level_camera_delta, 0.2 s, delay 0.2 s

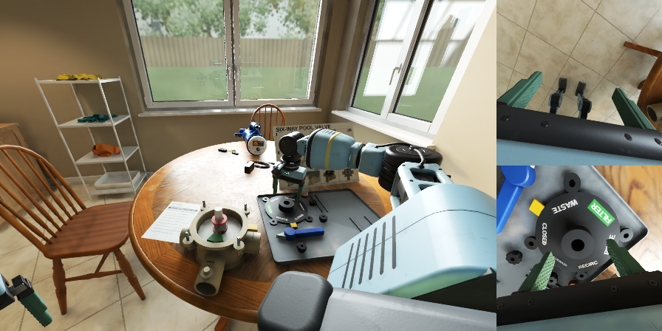R 147 433 604, -1 100 0, -87 -1 49, 82. L -350 342 108, 0 100 0, 56 0 83, 110. Base. Head -56 27. Camera 1270, 0 45 89, 100 0 0

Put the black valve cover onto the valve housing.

R504548501501506500500 L500500500 B500500500 E500499
